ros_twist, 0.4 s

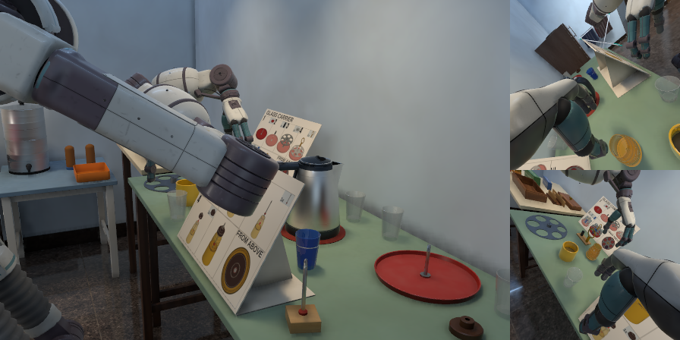R 380 163 189, 1 0 -100, 80 60 1, 102, tips 21 -3 153, 30 119 155, 6 119 155. L 621 345 198, 8 -4 -100, -16 99 -5, 77, tips 21 -9 153, 30 -107 155, 6 -107 154. Base. Camera 274 -1059 534, 27 92 -27, 96 -28 2

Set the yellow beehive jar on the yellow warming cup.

right_twist: {linear: {x: 0.000, y: 0.000, z: 0.000}, angular: {x: 0.00, y: 0.00, z: 0.00}}
right_gripper: {position: 0.102}
right_thumb: {thumb_x: 0.000, thumb_y: 0.000, thumb_z: 0.000}
right_index: {index_x: 0.000, index_y: 0.000, index_z: 0.000}
right_middle: {middle_x: 0.000, middle_y: 0.000, middle_z: 0.000}
left_twist: {linear: {x: -0.019, y: 0.051, z: -0.075}, angular: {x: 0.06, y: 0.16, z: 0.21}}
left_gripper: {position: 0.077}
left_thumb: {thumb_x: 0.000, thumb_y: 0.000, thumb_z: 0.000}
left_index: {index_x: 0.000, index_y: 0.000, index_z: 0.000}
left_middle: {middle_x: 0.000, middle_y: 0.000, middle_z: 0.000}
cmd_vel: {linear: {x: 0.000, y: 0.000}, angular: {z: 0.000}}
